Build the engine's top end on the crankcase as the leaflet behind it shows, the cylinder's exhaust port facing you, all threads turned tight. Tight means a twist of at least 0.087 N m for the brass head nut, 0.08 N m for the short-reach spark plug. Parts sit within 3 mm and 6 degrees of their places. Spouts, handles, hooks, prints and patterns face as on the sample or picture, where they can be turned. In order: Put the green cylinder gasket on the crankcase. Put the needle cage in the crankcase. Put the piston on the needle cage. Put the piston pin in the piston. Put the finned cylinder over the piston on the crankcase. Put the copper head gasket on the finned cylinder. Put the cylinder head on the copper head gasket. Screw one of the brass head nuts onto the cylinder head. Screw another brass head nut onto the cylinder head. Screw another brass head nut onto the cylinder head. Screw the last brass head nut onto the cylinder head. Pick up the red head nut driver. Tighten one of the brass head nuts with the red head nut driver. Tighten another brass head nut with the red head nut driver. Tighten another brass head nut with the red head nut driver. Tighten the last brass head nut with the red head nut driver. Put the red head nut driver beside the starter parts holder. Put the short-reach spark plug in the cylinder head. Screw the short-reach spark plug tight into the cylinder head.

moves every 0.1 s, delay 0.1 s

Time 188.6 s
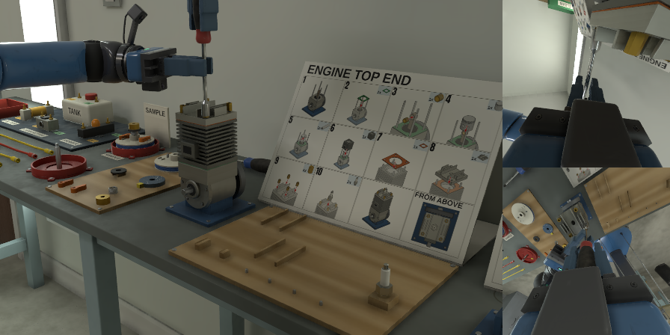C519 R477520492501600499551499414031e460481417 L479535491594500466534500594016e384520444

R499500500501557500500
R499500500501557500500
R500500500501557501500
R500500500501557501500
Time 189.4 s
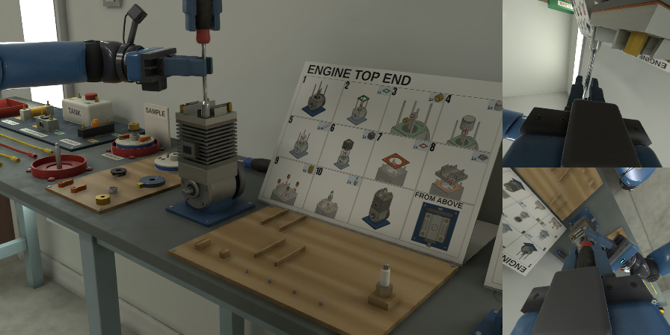C519 R477520492500600499403500474031e461480417 L479535491594500466534500594016e384520444

R500500500500512500500
hold
hold
R500500500500500500517
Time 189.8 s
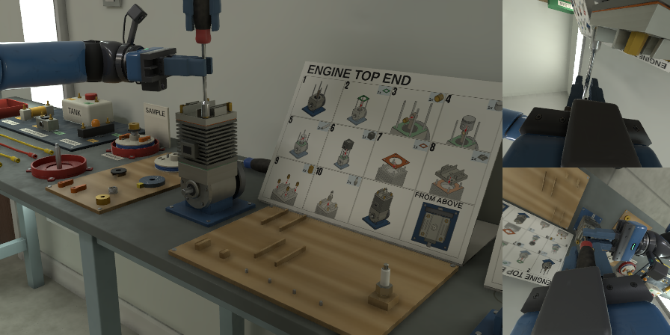C519 R477520492500600500400500504031e461481417 L479535491594500466534500594016e384520444

hold
hold
hold
hold
hold
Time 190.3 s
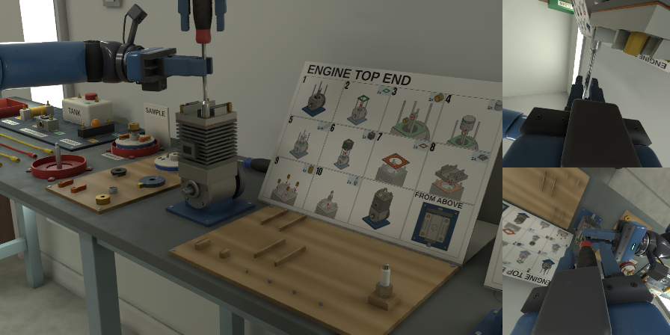C519 R477521492500600500400500504048e461481417 L479535491594500466534500594016e384520444

R500499500500496500500
R500499500500476500500
R500499499500454500500
R499500499500445500500
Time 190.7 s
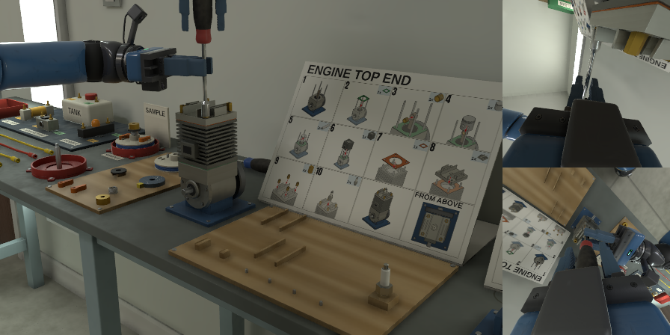C519 R477520492500600500402500479048e461480417 L479535491594500466534500594016e384520444

R499500500500443500500
R500500500501443500500
R500499500501443500500
R500500499500443500500
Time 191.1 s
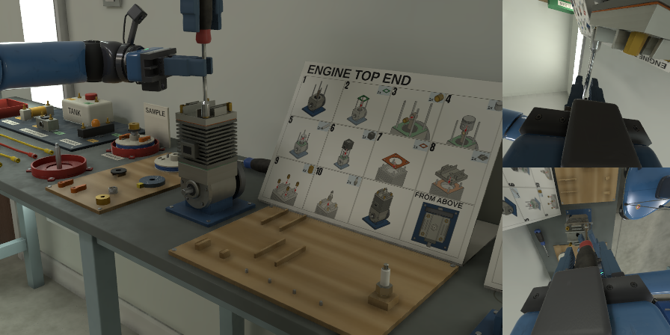C519 R477520492500600500453500412048e461481417 L479535491594500466534500594016e384520444

R500500499499442500500
R500500500500443500500
R500499500500443500500
R500499500500443500500
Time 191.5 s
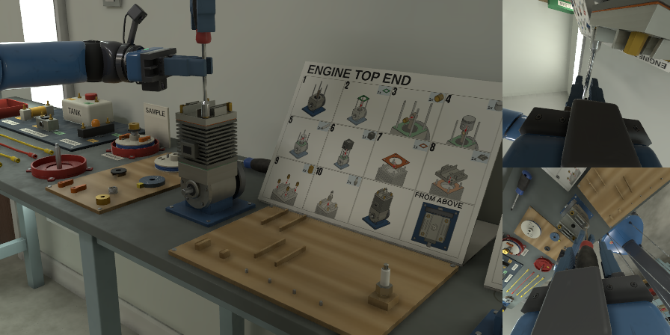C519 R477520492500600500537500407048e461481417 L479535491594500466534500594016e384520444

R500499500500443500500
R500500499500443500500
R500500499500443500500
R500500500500443500500
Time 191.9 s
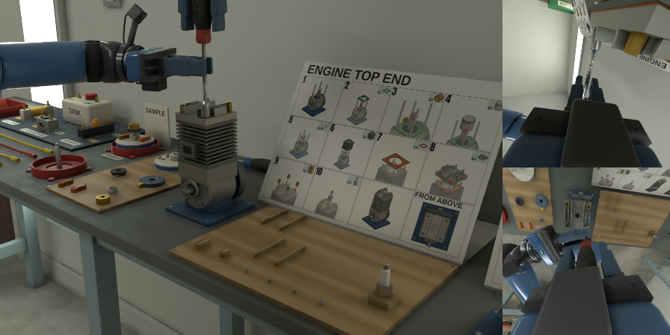C519 R477520492500600500595500469048e461481416 L479535491594500466534500594016e384520444

R500499500500443500500
R499499500500443500500
R499500500500443500500
R500500500500443500500
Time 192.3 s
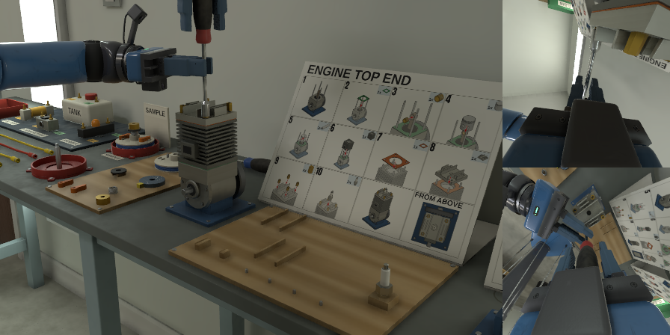C519 R477520492500600500585500553048e461481417 L479535491594500466534500594016e384520444

R500499500500443500500
R500499499500443500500
R500500499500443500500
R500500500500443500500
